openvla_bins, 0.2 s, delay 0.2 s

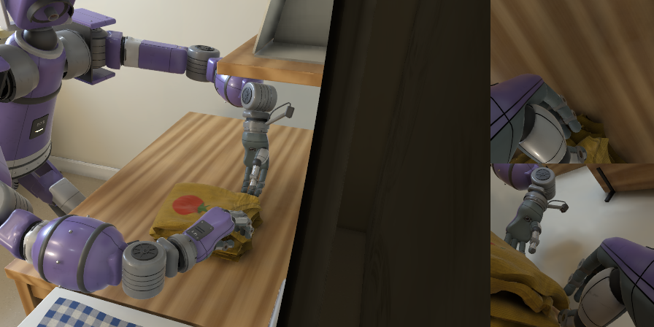R -24 146 813, 48 37 79, 52 -85 9, 18, tips 15 31 124, 21 63 126, 4 64 126, -13 64 121. L 21 59 963, -20 83 -52, -12 -55 -83, 18, tips 15 -30 124, 21 -64 125, 4 -64 125, -13 -64 122. Base. Camera 592, 3 -87 -49

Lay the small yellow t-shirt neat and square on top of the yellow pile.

126 129 123 128 132 130 49 128 128 128 128 128 128 128 128 128 128 128 128 129 125 132 129 128 127 49 128 128 128 128 128 128 128 128 128 128 128 128 128 128 128
